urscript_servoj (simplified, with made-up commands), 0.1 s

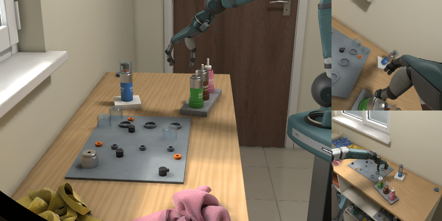R joints 51 0 111 32 0, 382 -378 995, 0 0 -100, 63 -78 0, 58, tips 15 10 124, 24 83 125, 7 83 125. Torso joints 473. Base. Camera 1145 991 1411, -42 -83 -35, -89 46 -1
servoj([0.8955, 0.0061, 1.9298, 0.5631, -0.0051])
rq_move(101)
set_thumb([0.015, 0.010, 0.124])
set_index([0.024, 0.083, 0.125])
set_middle([0.007, 0.083, 0.125])
set_torso([0.473])
set_base([0.000, 0.000, 0.0000])

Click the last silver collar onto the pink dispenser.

servoj([0.7989, 0.1059, 1.8290, 0.5615, -0.0040])
rq_move(100)
set_base([0.000, 0.000, -0.0003])
